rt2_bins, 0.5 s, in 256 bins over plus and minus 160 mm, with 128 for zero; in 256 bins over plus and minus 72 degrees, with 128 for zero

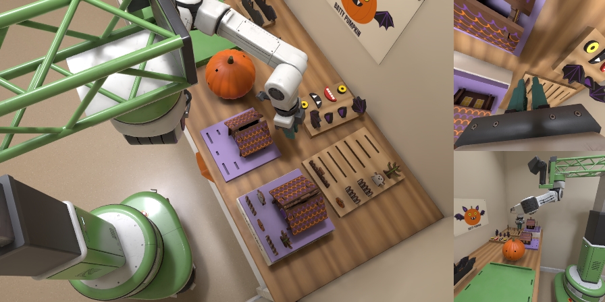R 698 -29 146, 17 -26 -95, 78 62 -3, 15. Base. Camera 331 -334 1076, 16 33 -93, 90 -43 0

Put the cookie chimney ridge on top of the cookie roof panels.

0 156 56 109 150 140 80 213 128 128 128
